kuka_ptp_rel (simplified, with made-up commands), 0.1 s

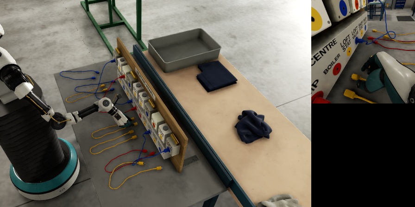R joints 16 34 77 -14 -68 121, 508 -602 39, 62 -18 -77, -28 -96 0, 15, tips 15 26 124, 15 68 125, 7 43 74, -10 40 66, -21 39 60. Torso joints 369. Base. Camera -224 -1583 1506, 48 50 -72, 75 -66 4

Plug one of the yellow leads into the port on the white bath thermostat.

PTP_REL {A1 0.93, A2 -0.67, A3 -2.33, A4 -0.86, A5 1.57, A6 0.19}
GRIP(15.6)
